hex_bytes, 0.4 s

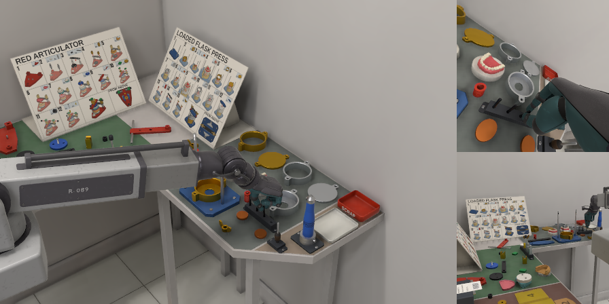R 93 1128 1333, 0 100 1, 92 0 39, 0, tips 20 37 123, 20 53 120, 6 36 87, -9 31 78, -18 32 70. Base. Camera 2029, -1 57 82, 100 1 0

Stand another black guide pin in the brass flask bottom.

8027FE713800800800FFF800800800800800800800800800800800800800800800800800800
